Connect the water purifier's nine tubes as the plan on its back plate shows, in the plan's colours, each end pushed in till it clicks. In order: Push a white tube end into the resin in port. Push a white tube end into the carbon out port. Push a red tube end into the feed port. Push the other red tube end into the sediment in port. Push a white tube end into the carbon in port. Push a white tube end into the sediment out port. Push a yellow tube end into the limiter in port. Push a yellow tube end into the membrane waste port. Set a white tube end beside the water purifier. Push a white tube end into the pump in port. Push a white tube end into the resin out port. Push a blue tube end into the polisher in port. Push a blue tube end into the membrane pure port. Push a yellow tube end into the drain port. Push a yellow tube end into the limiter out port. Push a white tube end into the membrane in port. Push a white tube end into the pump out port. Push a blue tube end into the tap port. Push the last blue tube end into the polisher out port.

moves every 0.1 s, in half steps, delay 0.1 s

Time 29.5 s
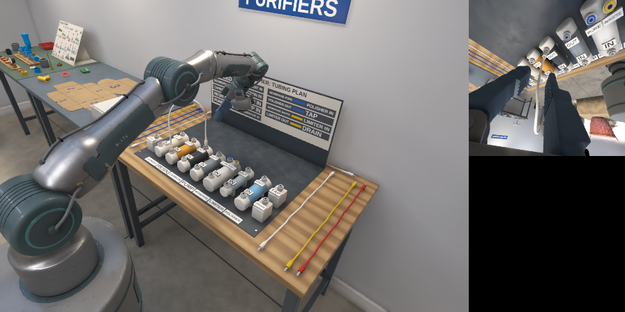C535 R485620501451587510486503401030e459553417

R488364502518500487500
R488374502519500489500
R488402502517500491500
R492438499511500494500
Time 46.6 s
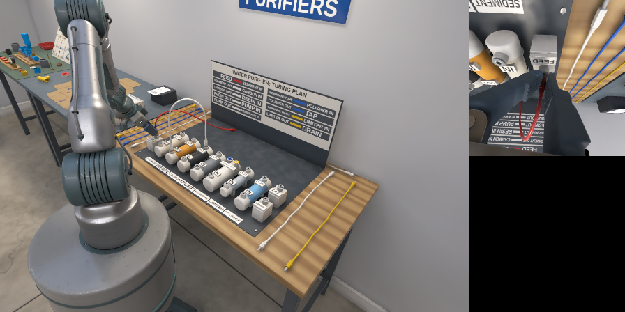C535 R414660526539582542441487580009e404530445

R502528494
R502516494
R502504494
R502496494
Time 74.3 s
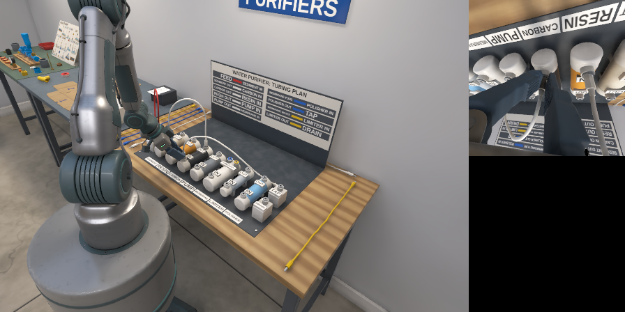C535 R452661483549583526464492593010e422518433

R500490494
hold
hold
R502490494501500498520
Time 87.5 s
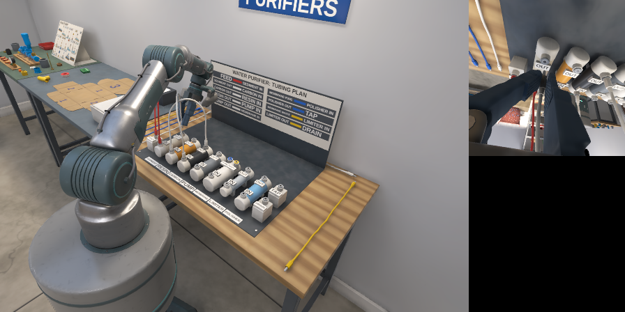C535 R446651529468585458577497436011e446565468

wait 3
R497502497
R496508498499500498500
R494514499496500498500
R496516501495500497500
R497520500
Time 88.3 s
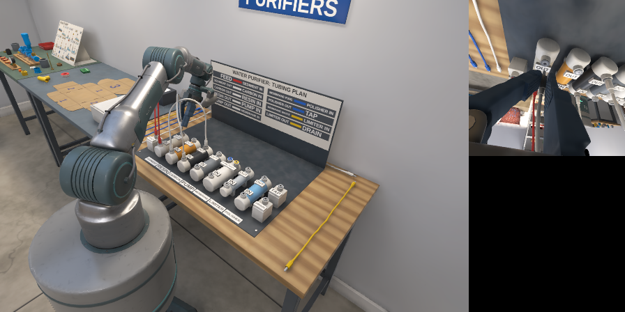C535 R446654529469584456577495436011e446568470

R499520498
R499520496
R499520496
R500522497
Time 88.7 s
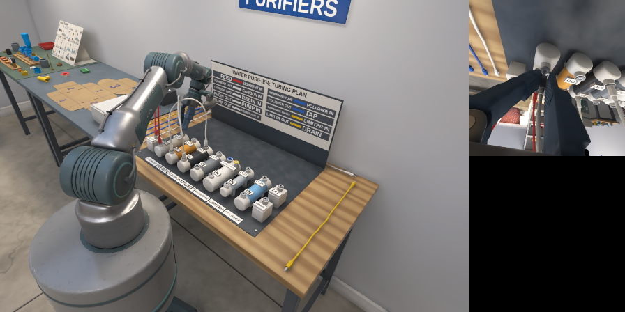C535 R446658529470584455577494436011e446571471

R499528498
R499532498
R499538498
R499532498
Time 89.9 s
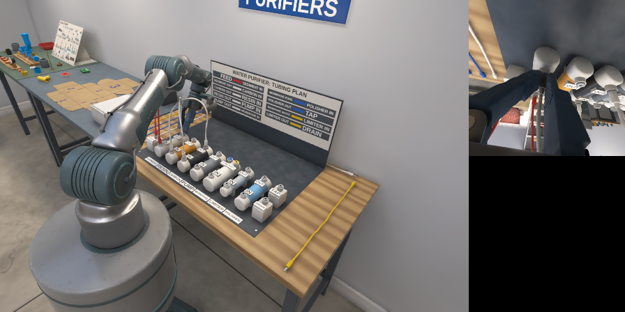C535 R446661530469584455577494436011e446573471

hold
hold
hold
hold
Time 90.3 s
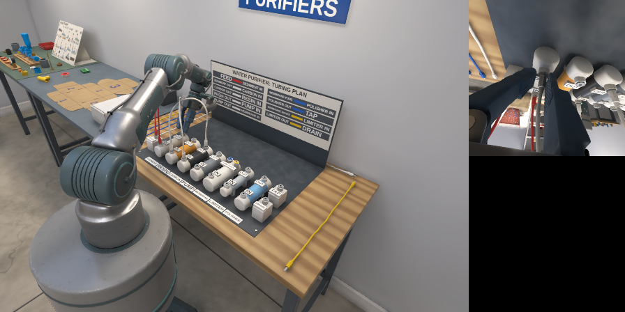C535 R446660529470584455577493436030e446572471

hold
R499494498
hold
R504490502
R512482505
R522474511
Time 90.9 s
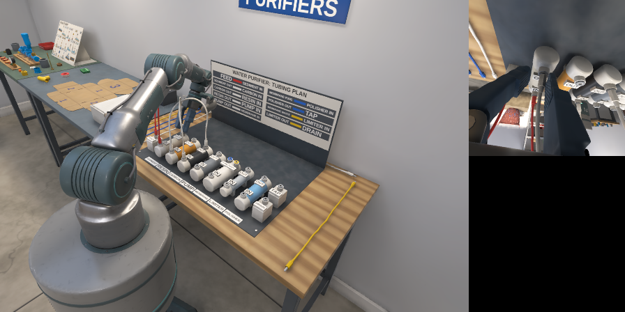C535 R447659530470584455577494436030e446573471

R527470517
R539462512497506497500
R557452500491516492500
R579450473484528487500
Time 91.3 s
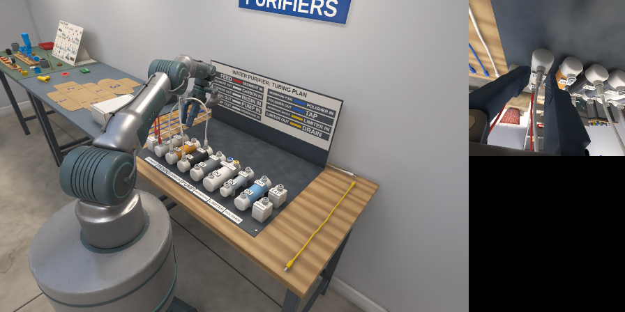C535 R453653533470584455575492434030e450578472

R598456444477542480500
R601466420472550474500
R594474406471552472500
R582482399471548475500
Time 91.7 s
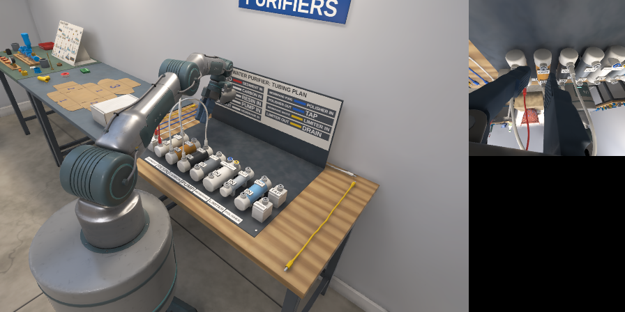C535 R473645522467581451549470418030e461570466

R574488395472548476500
R568492391472546475500
R563492387471544475500
R560492385471542474500
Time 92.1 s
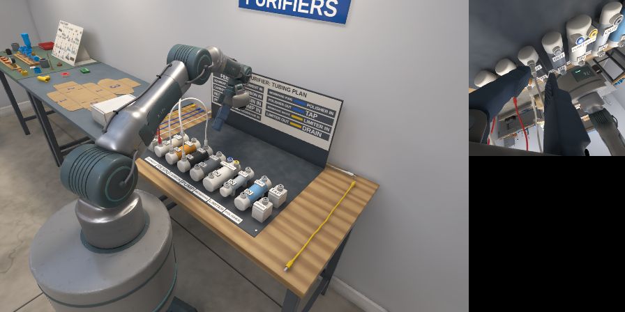C535 R490643498463576447508446416030e470557455

R558494382471542474500
R558496382472542475500
R558496382471542474500
R559498383469542474500
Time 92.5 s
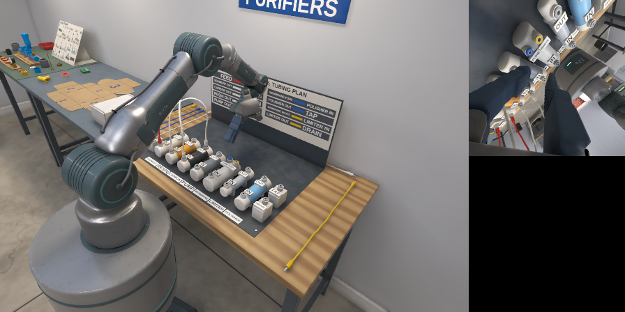C535 R501643477459573445477433429030e478549445

R558498382468542474500
R557498382469542476500
R557498383469542475500
R557500381467540475500
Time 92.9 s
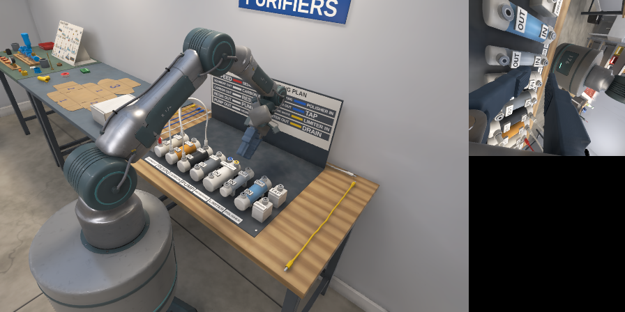C535 R513643454454568443447427457030e487546434

R556500381465540473500
R554502382464540474500
R554504381465538475500
R552508380464538474500
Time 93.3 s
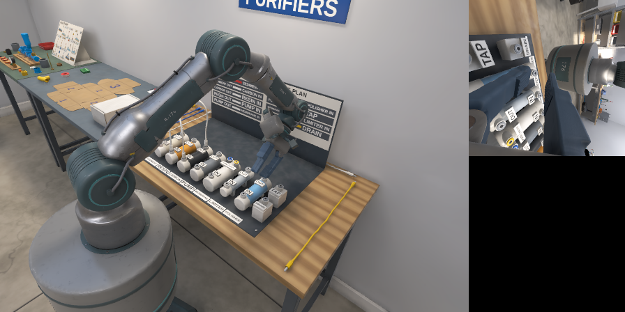C535 R524643430448563442427432493030e496546422

R549510381464538473500
R548516379464538474500
R547522380463536474500
R544532382464534477500
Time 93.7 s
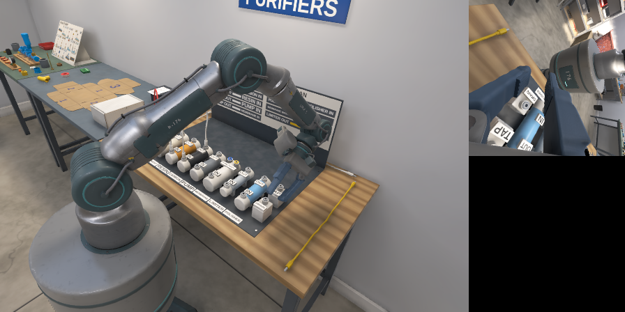C535 R535646405442558442419449530030e505550410

R542542386464534478500
R536552397468528480500
R524560415475522484500
R511562438481514487500
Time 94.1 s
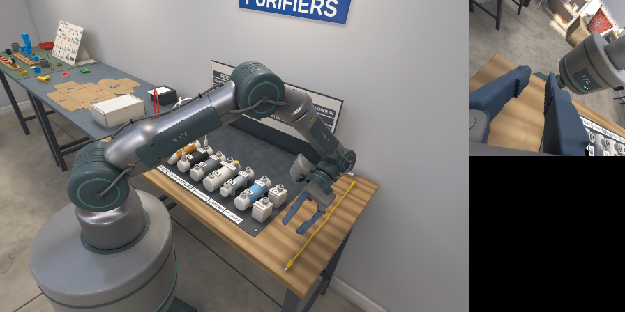C535 R543656382437553443424471558030e515561399

R501558461490508492500
R495548481495502497500
R495534493
R496520498
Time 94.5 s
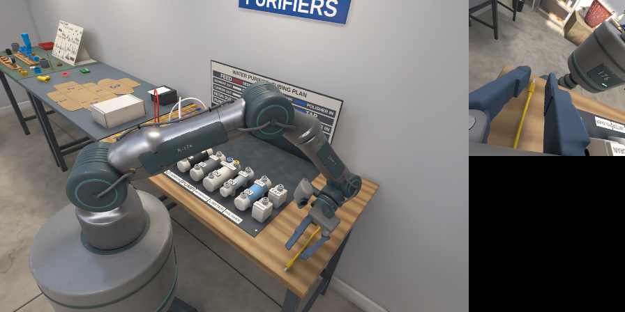C535 R544667375435552444427479564030e518568397

R498508500
hold
hold
R496498500
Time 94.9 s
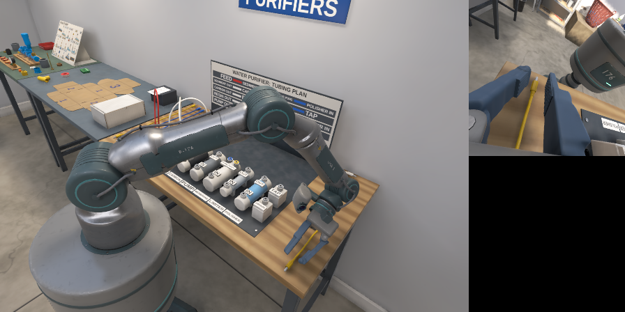C535 R544669375436552443426479564030e519569397

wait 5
R496496502
hold
R496496502
hold
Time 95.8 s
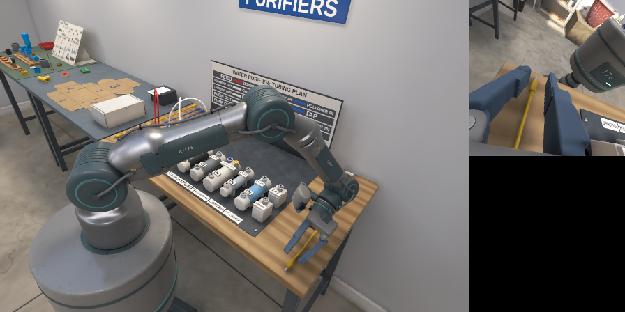C535 R543669375436552443426479564030e518569397

hold
R496500500
R498504498500500498494
R497512494
R497520490500498500494
R495526493
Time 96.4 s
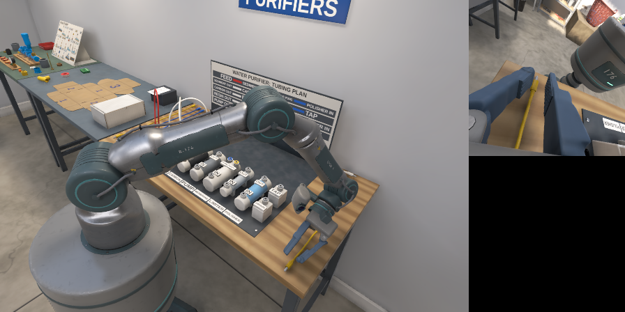C535 R543671374436552443426479564022e519570397

R496526496
R498522498
R498518498
R498512500
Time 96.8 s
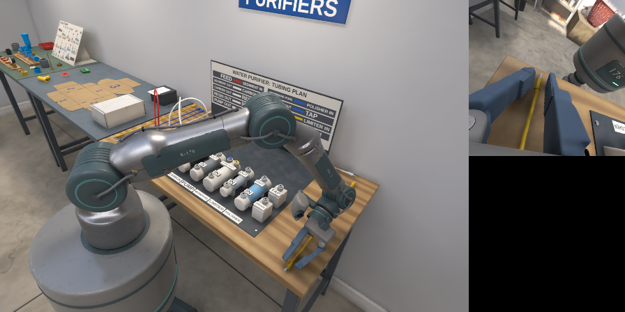C535 R543677373436552443426479563022e520574397

R498508502500500500478
hold
hold
hold
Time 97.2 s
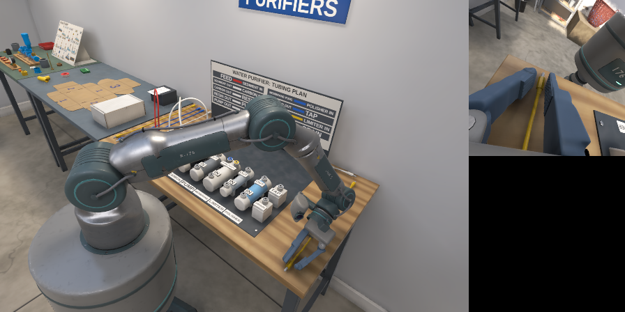C535 R544677373436551442426480564012e521575397

hold
hold
hold
hold
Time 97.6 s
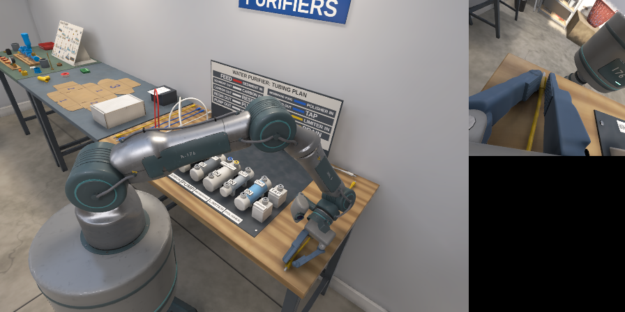C535 R544678373436551442426479564010e521575397

R494500502
R494498502
R494488502
R496472502500500498500
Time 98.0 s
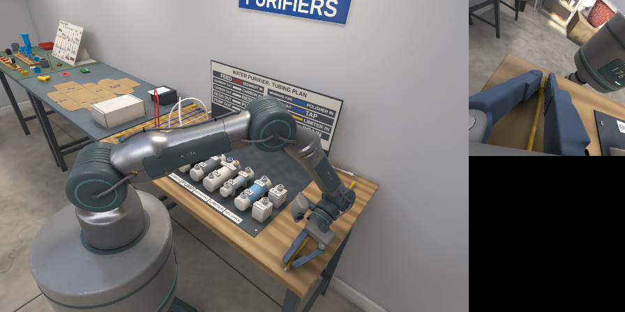C535 R543677373436551442426479563010e520574397

R496450504497504492500
R491432511493508485500
R482422521486516469500
R473418531481526455500
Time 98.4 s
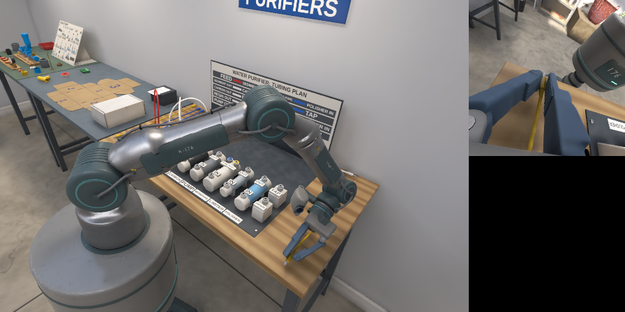C535 R542667375439554443427487567010e515561397

R467426538479534443500
R464436541482540438500
R464450548482544438500
R467458551485548436500
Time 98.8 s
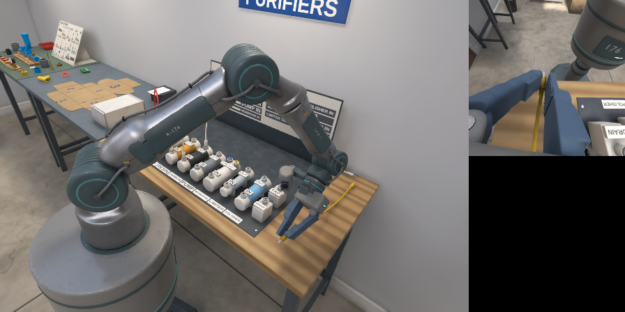C535 R536653383450569448448524582010e501539398

R469466554490550438500
R472470555495552438500
R470474556499554441500
R470474556501554444500
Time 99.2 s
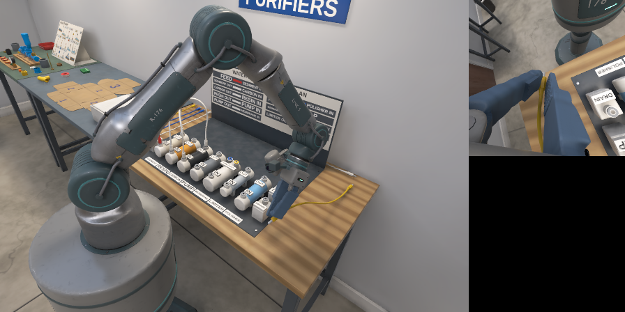C535 R530647394468584457495544590010e485523399

R469472556503554446500
R468472560507554447500
R462468564511552447500
R458468570515548447500
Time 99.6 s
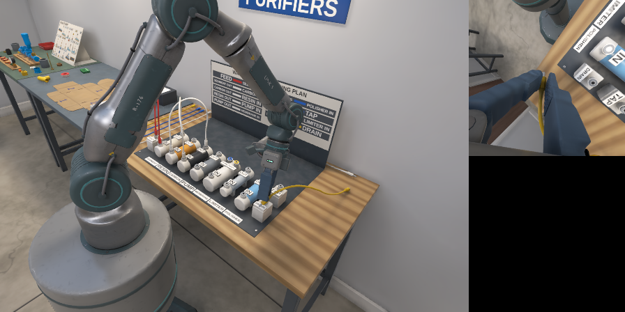C535 R524642406489594469545533583010e467512397

R451472574514538451500
R444478577513526456500
R438490579506506462500
R435502579498486465500
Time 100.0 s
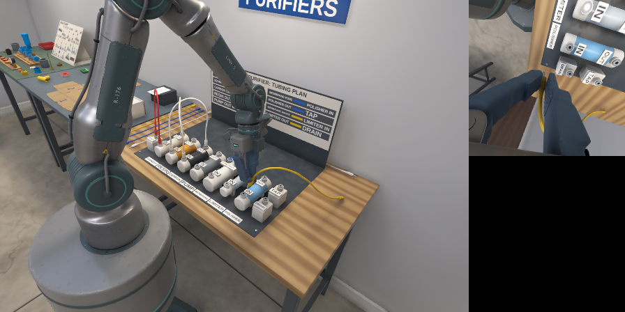C535 R512636424518596477569504572010e450506397

R439512578491470469500
R445518579490462471500
R455528569491462476500
R465538555495468482500
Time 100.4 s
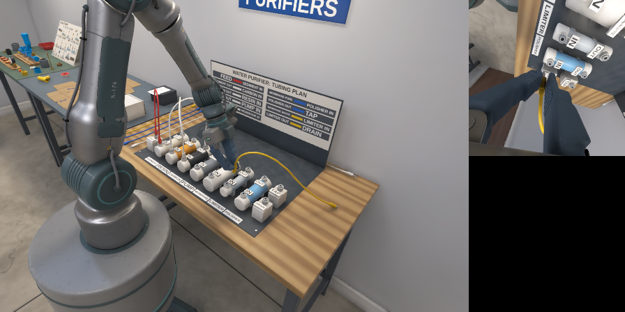C535 R502639439541588478553497585010e443507407

R477542532498478489500
R488542515502488495500
R495532503
R497522499
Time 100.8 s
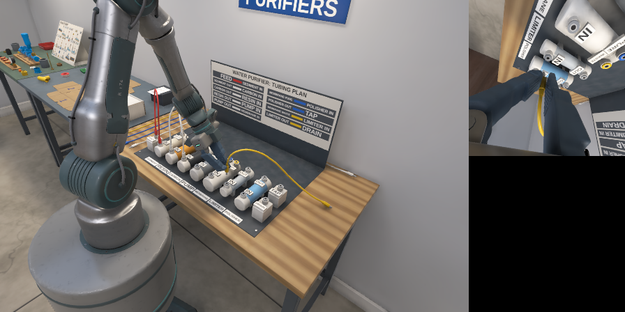C535 R497649445550585483541495591010e444511416

R499510498500500500500
hold
hold
hold
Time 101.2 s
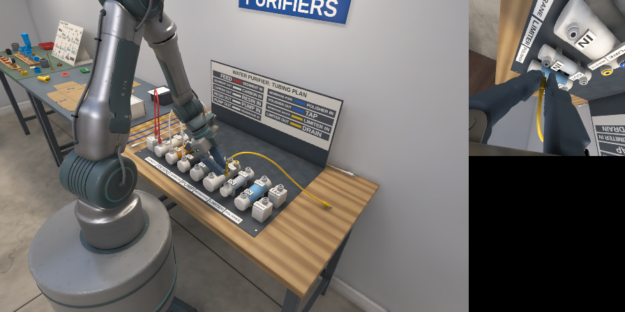C535 R497651445550585483541495591010e445511417

hold
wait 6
R500500496
R502500495
hold
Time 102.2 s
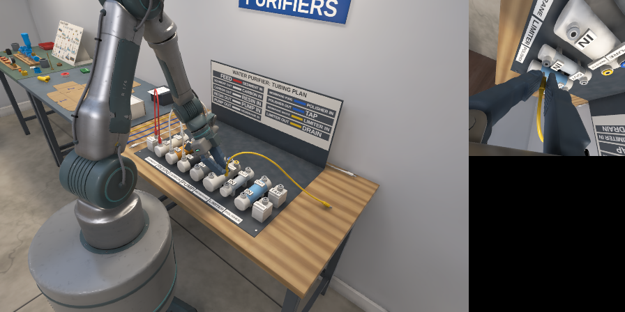C535 R497651445550585483541495591010e445512418

hold
hold
R499502498502500499500
R499506498504500498500
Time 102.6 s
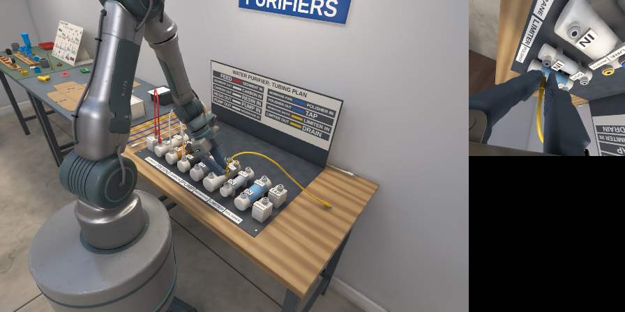C535 R497651445550585483541495591010e445512418

R502512499506500499500
R502518499506500499500
R501520497
R497522499502500499500
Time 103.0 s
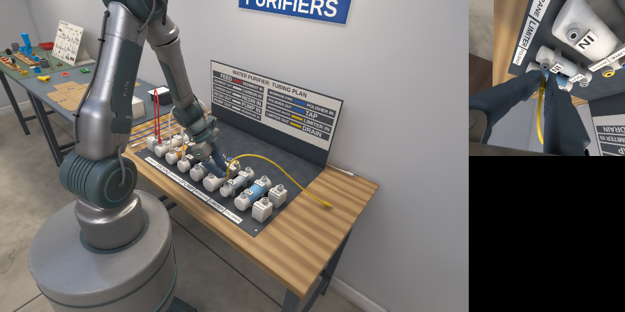C535 R498656445550585486541491591010e447513420

R497520499
R499522498502500499500
R499522498
R498526496
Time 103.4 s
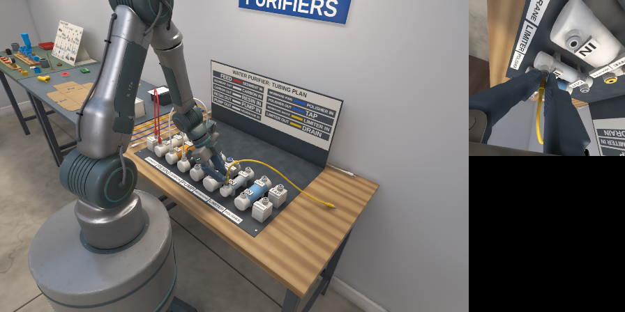C535 R498659446551585486541490591010e449516424

R498530496
R498536496
R500532496
R498528496
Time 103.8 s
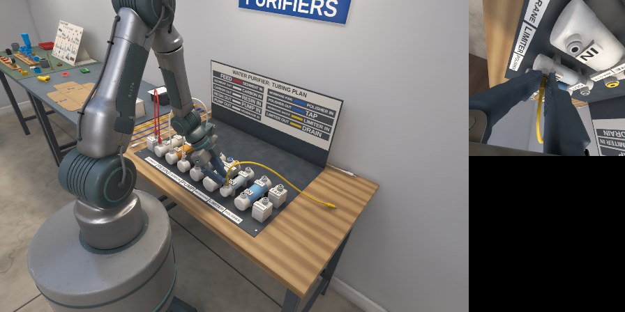C535 R498661446553583486540490591009e450517427

R500516496
R500504496
R500496496
R500492496
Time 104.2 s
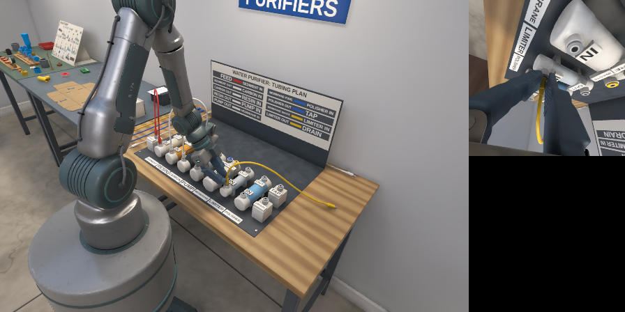C535 R498661446551585486541491591010e450517425

R500490496
hold
hold
R500490496499500498520
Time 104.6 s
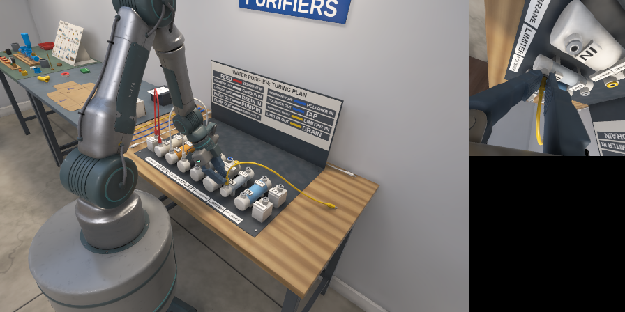C535 R498661446550585487541490591010e450516425

hold
hold
hold
R498496494500500500500
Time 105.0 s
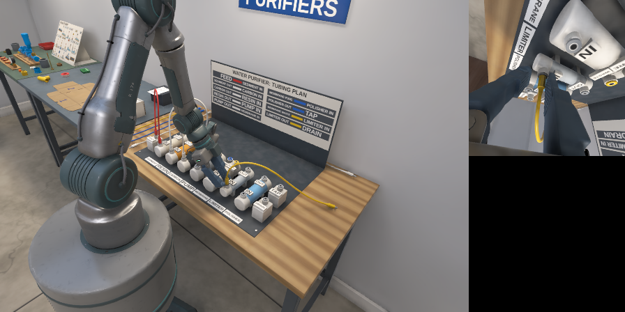C535 R498660446551585487540490591030e449516424

hold
hold
R498496494
R497494497
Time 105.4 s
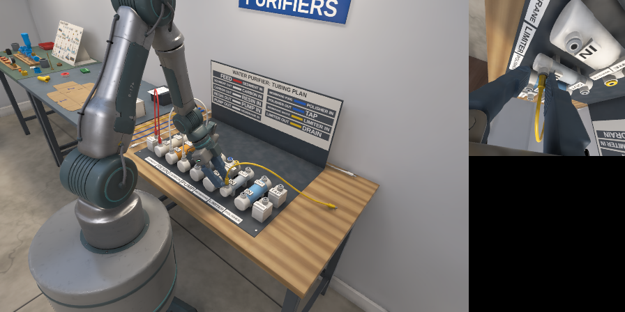C535 R498660446550585487540490591030e449516424

R491486504
R485478511
R477470517
R473466518503504501500
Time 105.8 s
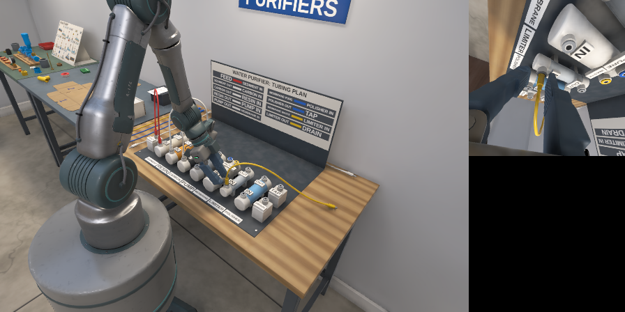C535 R494656449551585487541490591030e446514422

R474462520509520507500
R479458518517538514500
R487462515525554523500
R497470511531564528500
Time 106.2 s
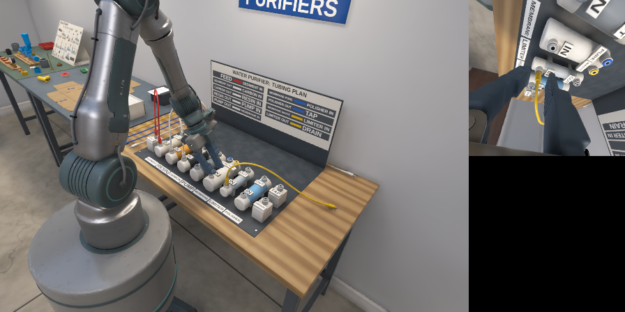C535 R491649452539591486562486578030e443510415

R508480507532570531500
R515486505533570530500
R526488506534568528500
R537488509536568525500
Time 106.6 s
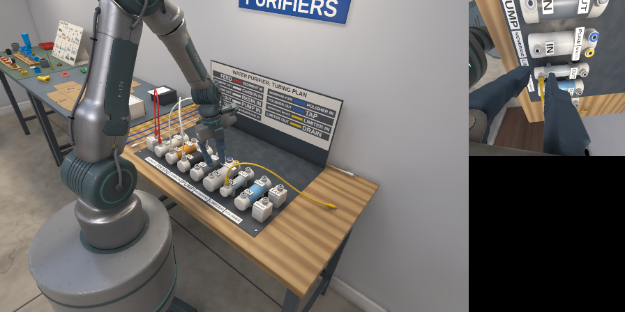C535 R494645454514599495593489536030e448508408

R551486513537566520500
R564486516540564514500
R584486516540560505500
R600486512538556495500
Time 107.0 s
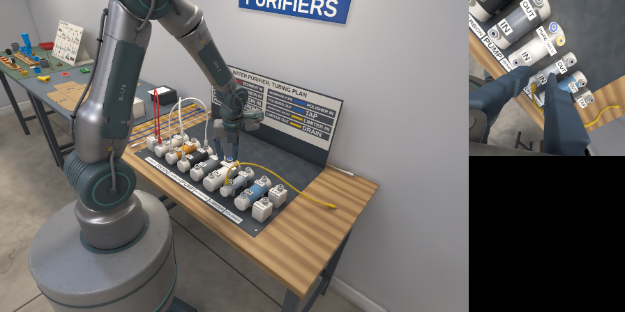C535 R511643457507597522599496484030e456509403

R610490501533550483500
R612494493526542475500
R607498485515532468500
R598500480507526461500
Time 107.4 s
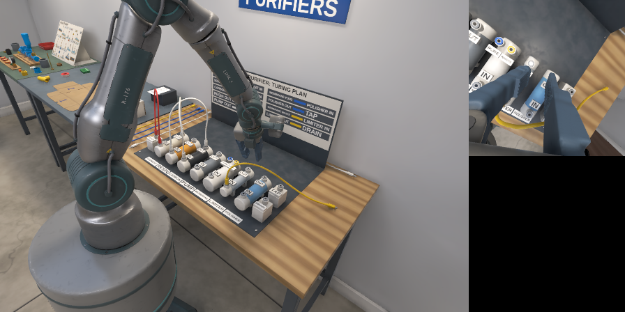C535 R531642456527591532590488458030e462511401

R589498477500522459500
R583496472495522460500
R585496467493524462500
R587498461491530463500
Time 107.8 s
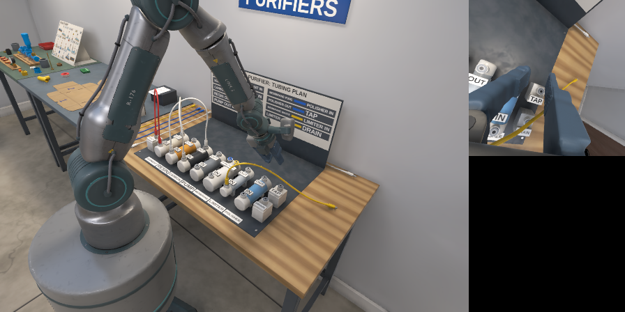C535 R550642450555580524575465444030e466513403

R594502455494540471500
R594510450500550480500
R593524445510560490500
R589538449520564499500
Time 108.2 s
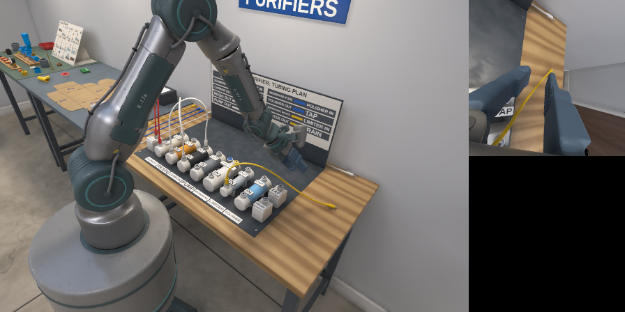C535 R570644440570571502547456423030e476521409

R583550457530566506500
R578558467535562508500
R567564478532552507500
R555568485529542504500
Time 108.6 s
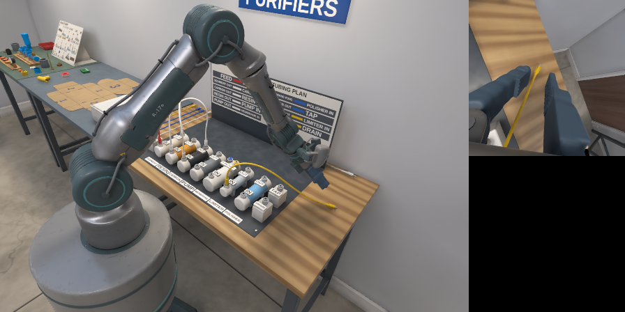C535 R586656432564576489511478403030e491533411

R537564492520526503500
R523554499510514501500
R509538501504504501500
R503526502
